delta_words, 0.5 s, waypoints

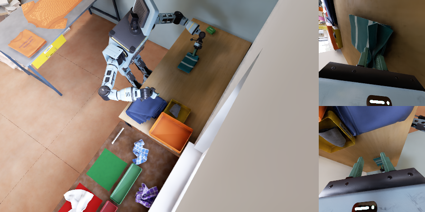R -78 1500 764, 36 82 44, -77 0 64, 50. L 313 1687 1297, -37 62 -69, 41 78 48, 22. Base. Camera 1725, -3 92 39, 100 3 0

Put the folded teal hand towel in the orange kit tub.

R right 0 L right 17 away 27 ccw 1 open 3 B500500500
